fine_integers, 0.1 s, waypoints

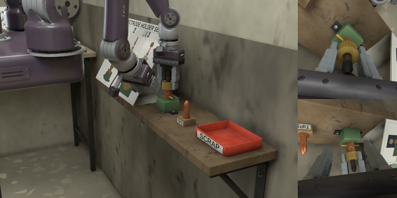R 373 -56 98, 63 32 -71, -46 89 0, 65. L 470 -4 91, 0 1 -100, -53 85 0, 41. Base. Camera -130 -1035 438, 43 84 -32, 89 -45 0
37276,-5620,9776,-5564,22988,2289,6500,46972,-404,9063,-8575,30199,72,4131,0,0,0

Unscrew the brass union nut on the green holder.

37252,-5644,9869,-5517,23105,2217,6500,46982,-403,9031,-18233,25620,-40,148,41,-10,10
